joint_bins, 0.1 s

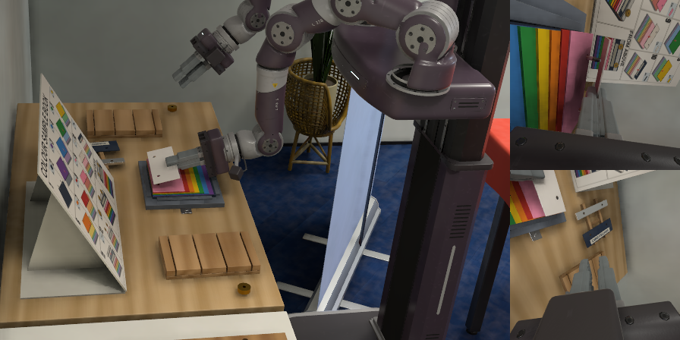R joints -5 15 57 101 0 -41 -85, 490 -153 200, 73 6 -68, 68 -3 73, 13. L joints -37 77 37 68 37 -76 -89, 526 0 60, 97 0 -26, 26 -1 97, 1. Torso joints 825. Base. Camera 770 1662 996, -22 -84 -49, -97 21 9

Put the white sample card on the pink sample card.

128 127 128 129 128 127 128 35 128 128 128 128 128 128 128 0 128 128 128 128
